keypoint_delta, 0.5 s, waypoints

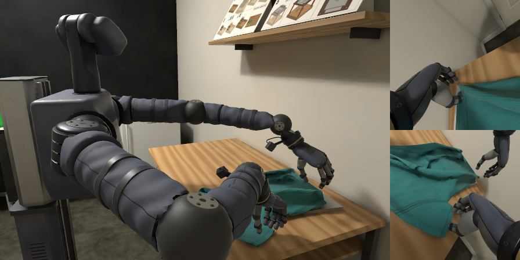R 196 455 628, 2 100 1, 73 -2 69, 27, tips 14 26 124, 21 68 125, 4 68 125, -13 69 122, -28 70 109. L 399 389 772, 26 96 15, -66 6 75, 38, tips 15 -20 124, 21 -73 125, 4 -73 125, -13 -74 121, -28 -75 109. Base. Camera 1300, 0 26 97, 100 1 0

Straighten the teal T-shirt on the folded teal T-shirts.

R501529500502500503496500496t500500500i500500500m500500500r500500500l500500500 L500537495496496512503499506t500500500i500500500m500500500r500500500l500500500 B500500500
